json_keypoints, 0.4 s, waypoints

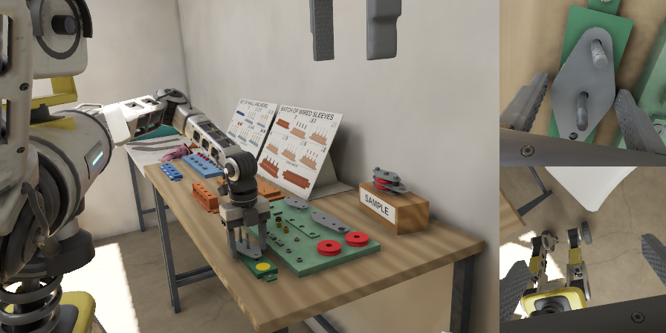R 398 -243 1310, 0 0 -100, 0 -100 0, 110. L 358 259 862, 0 0 -100, 97 23 0, 67. Base. Camera 244 -584 1308, 15 95 -27, 98 -18 -9
{"right": {"points": [397.7, -242.7, 1429.8, 398.0, -177.7, 1309.8, 397.7, -307.7, 1309.7]}, "left": {"points": [358.6, 258.7, 981.5, 400.4, 269.0, 861.3, 315.6, 249.4, 861.7]}, "base": [0.0, 0.0, 0.000]}

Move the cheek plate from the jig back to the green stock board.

{"right": {"points": [397.8, -242.6, 1429.8, 398.0, -177.6, 1309.8, 397.8, -307.6, 1309.8]}, "left": {"points": [356.2, 268.0, 985.1, 401.1, 269.7, 865.6, 316.3, 250.0, 865.2]}}
